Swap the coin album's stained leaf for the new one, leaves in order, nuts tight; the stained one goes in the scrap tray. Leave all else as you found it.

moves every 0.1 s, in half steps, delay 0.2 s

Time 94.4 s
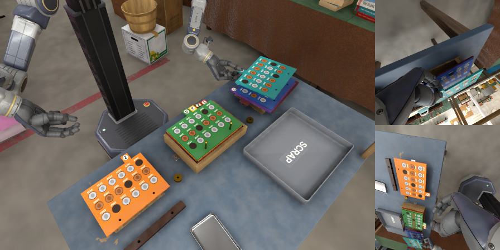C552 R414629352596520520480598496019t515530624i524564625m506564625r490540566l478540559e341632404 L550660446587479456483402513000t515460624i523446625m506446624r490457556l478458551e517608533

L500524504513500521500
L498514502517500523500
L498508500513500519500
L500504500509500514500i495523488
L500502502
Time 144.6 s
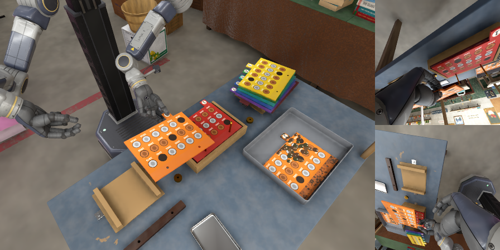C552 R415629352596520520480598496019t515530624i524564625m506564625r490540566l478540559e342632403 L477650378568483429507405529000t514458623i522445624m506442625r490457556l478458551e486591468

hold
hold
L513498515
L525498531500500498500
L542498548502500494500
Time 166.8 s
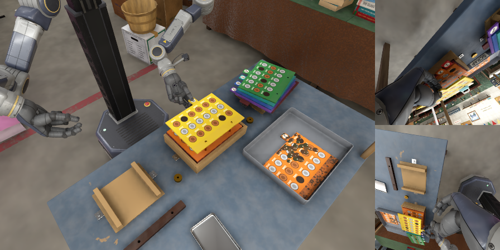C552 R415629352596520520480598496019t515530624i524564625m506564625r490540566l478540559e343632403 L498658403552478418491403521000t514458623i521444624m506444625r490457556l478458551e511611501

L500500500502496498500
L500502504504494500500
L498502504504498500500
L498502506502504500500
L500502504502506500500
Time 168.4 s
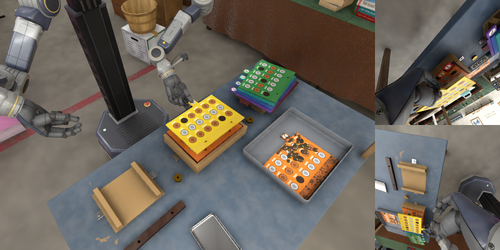C552 R415629352596520520480598496019t515530624i524564625m506564625r490540566l478540559e343632403 L498660402553483417489402514000t514457623i521444624m506444624r490457556l478458551e510610499

L500496504500494500500
L498498506500498500500e500494496
L498498508500506500500
L500498504500510500500
L502498502500508500500
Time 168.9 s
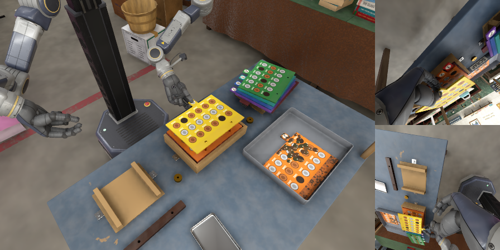C552 R415629352596520520480598496019t515530624i524564625m506564625r490540566l478540559e343632403 L498660403554483418489401513000t514457623i521444624m506444624r490457556l478458551e510610497

L502498498498500500500
L502498496498492500500
L500498502498496498500
L500496508500504498500t509458471i499520490m499522487
L500498506
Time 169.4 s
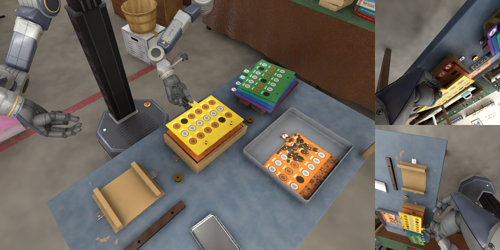C552 R415629352596520520480598496019t515530624i524564625m506564625r490540566l478540559e343632403 L498660402554483417489401513000t514458623i521444624m506444624r490457556l478458551e510609498

L500498500498498500500
hold
hold
hold
hold
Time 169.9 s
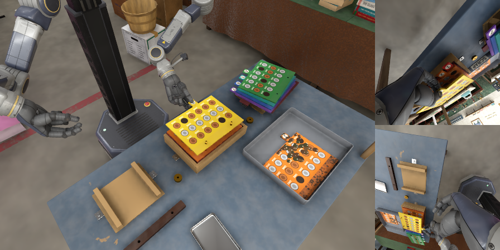C552 R415629352596520520480598496019t515530624i524564625m506564625r490540566l478540559e343632403 L498660402553483417489401513000t514458623i520444624m505444625r490457556l478458551e510609498

L500504502
L500510502
L500518502
L500524502498500502500
L502524502502502506500
L502520502508502510500
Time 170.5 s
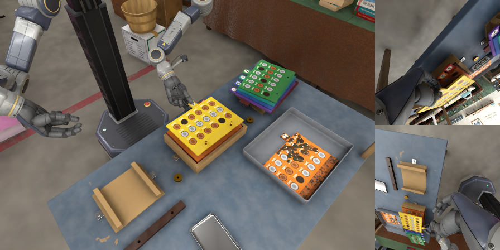C552 R415629352596520520480598496019t515530624i524564625m506564625r490540566l478540559e343632403 L498662402553483417489401513000t514457623i520444624m505444625r490457556l478458551e510611498

L502512502508500510500
L500504502506500510500
hold
L500500502t508459472i499521490
hold
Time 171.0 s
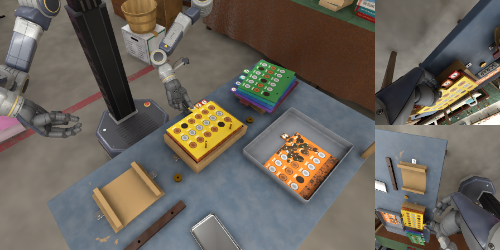C552 R415629352596520520480598496019t515530624i524564625m506564625r490540566l478540559e343632403 L498668402554492416496400507000t514457623i520444624m505444625r490457556l478458551e510611498

Li498519491
Lt505467481i496513494m499517490
L502498502502496502500t500488495i497504498m499506497
L502498502506492504500t499500500i497499500m499499500
L502496500508488504500t499502500i499498500m499498500
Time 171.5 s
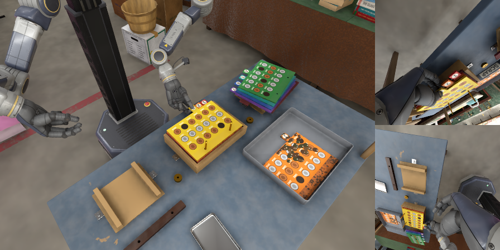C552 R415629352596520520480598496019t515530624i524564625m506564625r490540566l478540559e343632403 L498668402553493416497400507000t516458623i527445624m506444625r490457556l478458551e510611498

L500494498510486506500t500503500i500497500m500497500
L500494498512484507500t500504500i500496500m500496500
L498496500512484509500t500509501i500493501m500494500r500500503l500502504
L490498508510488508500i500492501m501495500r500501504l500501503
L483498519506490506500t500506501i500496501m501498501r500502507l501502506
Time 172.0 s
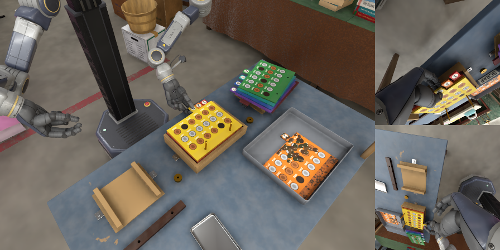C552 R415629352596520520480598496019t515530624i524564625m506564625r490540566l478540559e343632403 L498668402563503422502400498007t515461623i524440624m506439625r490457556l478458551e508609494

L473494531i500502500r500501504l501501504
L470494543502498500500m500501500r500499503l500500503
L489492555502496500500r500500502l500500502e513494517
L513492565500492502500r500500502e522490533
L541492572500486502500
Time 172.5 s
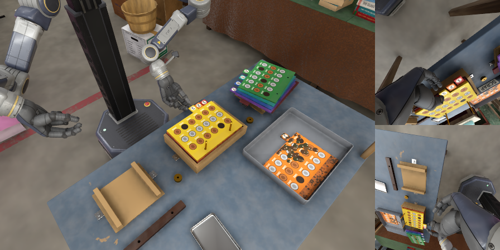C552 R415629352596520520480598496019t515530624i524564625m506564625r490540566l478540559e343632403 L493667408568510428507401492019t514470625i524436625m507436626r490459563l478461557e507609492

L562492575502484502500r500501501l501500501
L572492575502484502500r500501501
L572494575500484502500
L572496573500484500500
L574496573502484500500
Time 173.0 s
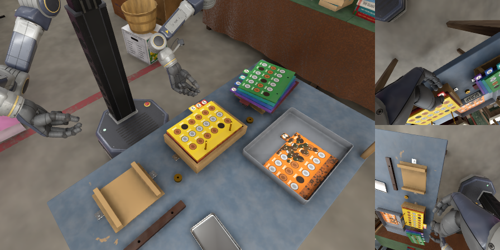C552 R415629352596520520480598496019t515530624i524564625m506564625r490540566l478540559e343632403 L505665427576513436510401492018t514470625i524437625m506436625r490459565l479461559e515606508

L577500570500484500500
L579504566498486498500e509478572
L581506564500486498500e505478566
L581506562500486498500
L579508558498488498500
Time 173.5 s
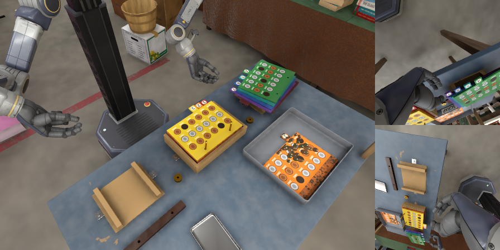C552 R415629352596520520480598496019t515530624i524564625m506564625r490540566l478540559e343632403 L526665447584513448511401493018t514470625i524437625m506436625r490460566l479461559e519601529

L576508550498488498500
L569506527500492498500
L560504501500496498500
L547500486
L535500480
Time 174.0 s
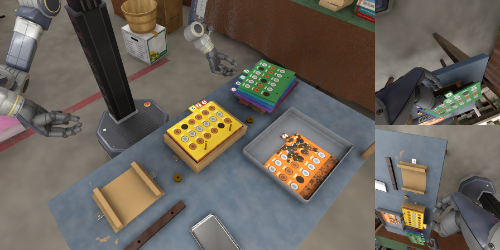C552 R415629352596520520480598496019t515530624i524564625m506564625r490540566l478540559e343632403 L548667461590511457510401495018t514470625i524437625m506436625r490460566l479461559e519598543

L525500485
L516498491
L506498496
hold
hold
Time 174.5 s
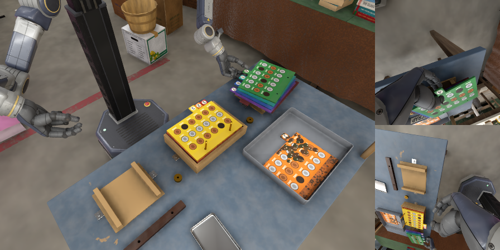C552 R415629352596520520480598496019t515530624i524564625m506564625r490540566l478540559e343632403 L558668457590510458509401495018t514470625i524437625m506436625r490460566l479461559e519598540

hold
Lt501494500i500504501m500505500
L498498502498500498500
L498498502498500494500t500494500i500505500m500505500
L500500502498500494500t500494500i500507500
L500498502498500496500t500495500i500507500m500500499
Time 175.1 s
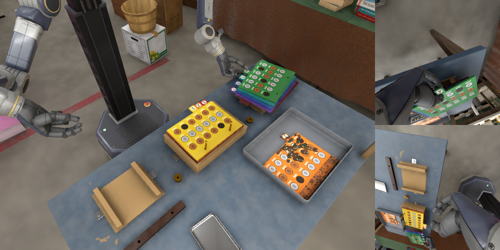C552 R415629352596520520480598496019t515530624i524564625m506564625r490540566l478540559e343632403 L558667456590509458508400496010t515465625i524440626m506440626r490460566l479461559e519598540

L500496504496500496500t500494500i499501500m500499500
L498496502t501490496i498506497m500505498
L498496502496500498500t503472486i496516493m499514494r500500498l500500498
L498490500492500494500t507460473i494526487m498522488r500500497
L498486502489500486500t508457470i494527486m498522487l501500497
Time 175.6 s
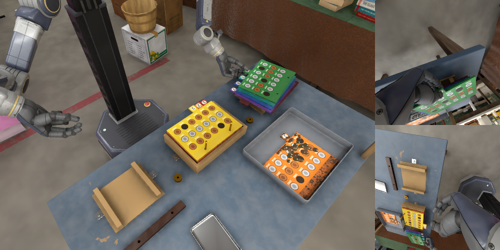C552 R415629352596520520480598496019t515530624i524564625m506564625r490540566l478540559e343632403 L558667456590505457505400499001t515459624i524443626m506442625r490460566l479461559e519600541

L500482502485500481500m498522487r500500497
L500476502483500477500r500500497l501499498
L498462502487500483500t508456470l500500498
L498450502492500490500t508456469i494524487r500500497l500500498
L500450502
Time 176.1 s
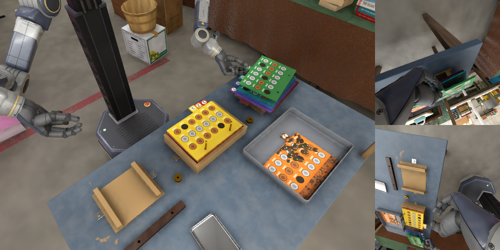C552 R415629352596520520480598496019t515530624i524564625m506564625r490540566l478540559e343632403 L558662456590487458490401511000t514459624i524446625m506444624r490460561l479460556e518605544

L498462500r500499497l500499498
L500478500
hold
Lr499499499l500499498
hold
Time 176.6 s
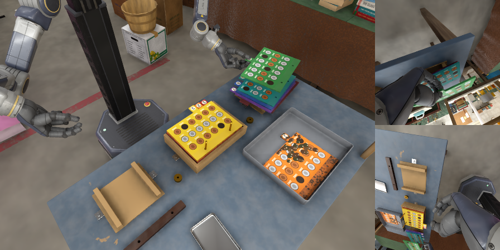C552 R415629352596520520480598496019t515530624i524564625m506564625r490540566l478540559e343632403 L558652456589484458488402513000t514459624i524446625m506444624r490459557l479460553e518601546

L496498500
L484498491498502498500r500499499e503498482
L469496475498504498500e505502472
L450496456500506498500
L433498443498506498500
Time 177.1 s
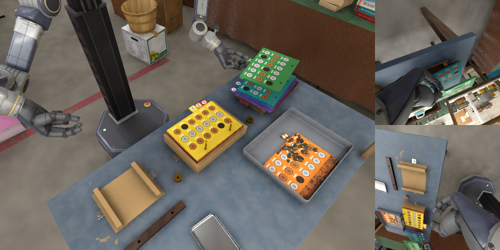C552 R415629352596520520480598496019t515530624i524564625m506564625r490540566l478540559e343632403 L556652455589483458488402513000t514459624i524446625m506444624r490458556l478459551e518600545

L427496435498508498500
L425496435498508498500
L425494435498508498500
L425496435498508500500
L425496435498508500500
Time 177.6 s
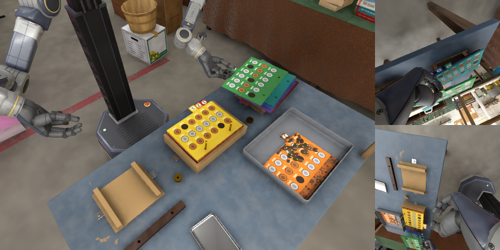C552 R415629352596520520480598496019t515530624i524564625m506564625r490540566l478540559e343632403 L537652438586482452488402515000t514459624i524446625m506444624r490458556l478459551e519605529

L425496437498510498500
L427494437498510498500e476508421
L427496435498508500500
L425496435498508500500
L425496437498508498500
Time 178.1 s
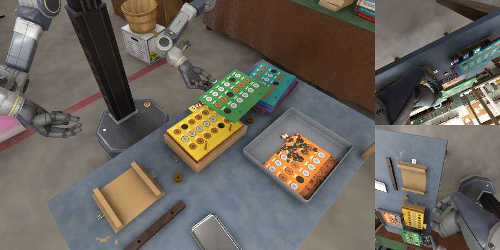C552 R415629352596520520480598496019t515530624i524564625m506564625r490540566l478540559e343632403 L517651419582482445490402517000t514459624i524446625m506444624r490458556l478459551e514610509

L427494435498508498500
L429496439498508500500
L442502451498508500500
L458506466498506500500
L479508483e483498479
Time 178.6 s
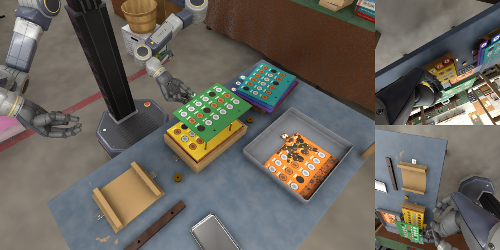C552 R415629352596520520480598496019t515530624i524564625m506564625r490540566l478540559e343632403 L496651401578482440491402518000t514459624i524446625m506444624r490458556l478459551e503613489

L494508496e494498492
hold
hold
hold
hold
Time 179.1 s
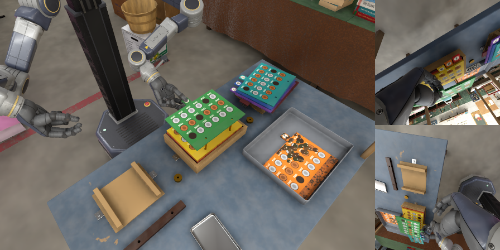C552 R415629352596520520480598496019t515530624i524564625m506564625r490540566l478540559e343632403 L492653397577482438492402518000t514459624i524446625m506444624r490458556l478459551e499614484

L500506504t510456469
L502512504500502500500
L500512504
L500506504500500500500
L500504504
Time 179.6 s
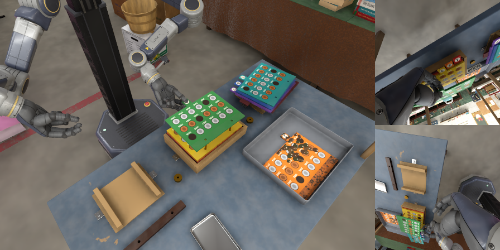C552 R415629352596520520480598496019t515530624i524564625m506564625r490540566l478540559e343632403 L492655397576482438492402518000t515459624i524446625m506444624r490458556l478459551e499615484

L500504502
L500504502
L502502502
L500500502500496500500
L498500504
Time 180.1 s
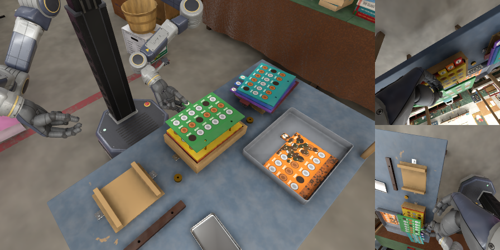C552 R415629352596520520480598496019t515530624i524564625m506564625r490540566l478540559e343632403 L492656397576483438492402518000t515459624i524446625m506444624r490458556l478459551e498616484

L498502504
L498502506500504500500
L500500504500506500500
L502500502500506500500
L502502500500502500500
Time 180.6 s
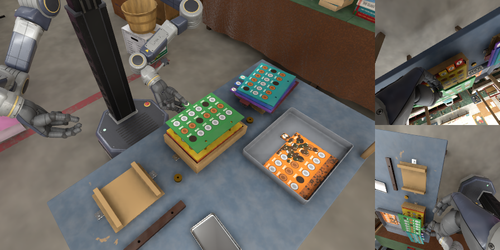C552 R415629352596520520480598496019t515530624i524564625m506564625r490540566l478540559e343632403 L492657397576484438493402517000t515459624i524446625m506444624r490458556l478459551e498616484

L502502500500496500500
L500502500502494502500
L500502502502494502500
L498502506502498500500
L498502508500504502500
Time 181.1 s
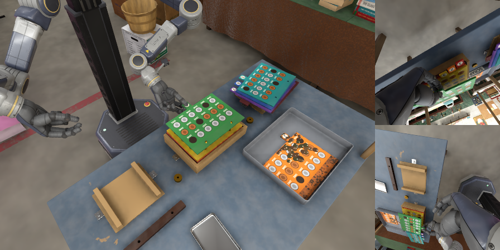C552 R415629352596520520480598496019t515530624i524564625m506564625r490540566l478540559e343632403 L492658397577486438494401515000t515459624i524446625m506444624r490458556l478459551e498616484

L500502506500506502500
L502502504500506500500
L500502502500502500500
L498502502500496500500
hold
